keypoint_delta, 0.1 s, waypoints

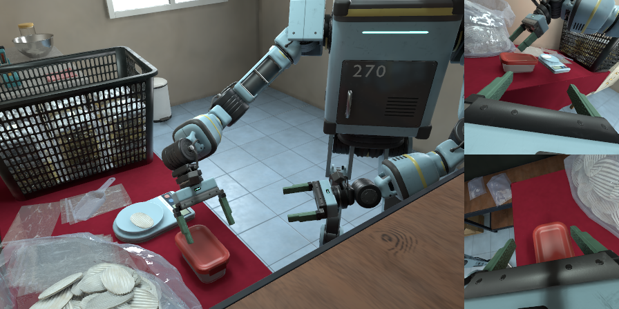R -87 648 750, 35 76 -54, -84 0 -55, 110. L 128 660 860, -99 13 1, 1 -3 100, 110. Camera 782, -2 50 87, 100 5 0

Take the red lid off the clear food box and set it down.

R500500500 L504527497502474506495465506
